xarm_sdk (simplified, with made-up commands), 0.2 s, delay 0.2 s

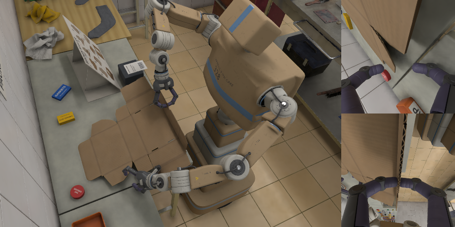R 375 -21 189, 0 43 -90, -100 1 0, 0, tips 0 -7 129, 0 7 129. L 638 175 48, 48 -57 -67, -29 62 -73, 48, tips 0 32 130, 0 -32 131. Base. Camera 728 680 1189, -28 -53 -80, -91 42 5
right.set_servo_cartesian([374.6, -21.4, 189.4, 179.7, 25.2, -90.5])
right.set_gripper_position(0)
right.move_thumb(0.0, -7.3, 129.4)
right.move_index(0.0, 7.4, 128.8)
left.set_servo_cartesian([637.8, 175.2, 47.6, -132.4, 7.6, -146.6])
left.set_gripper_position(322)
left.move_thumb(0.0, 32.2, 130.0)
left.move_index(0.0, -32.1, 130.8)
base.move(0.0, 0.0, 0.0)

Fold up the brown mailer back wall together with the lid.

right.set_servo_cartesian([374.5, -20.9, 189.6, 179.7, 25.2, -90.5])
right.move_thumb(0.0, 1.2, 124.0)
right.move_index(0.0, -5.9, 120.5)
left.set_servo_cartesian([643.9, 158.0, 43.3, -132.4, 7.5, -147.0])
left.set_gripper_position(321)
left.move_index(0.0, -32.3, 131.1)
base.move(0.1, 0.1, 0.0)
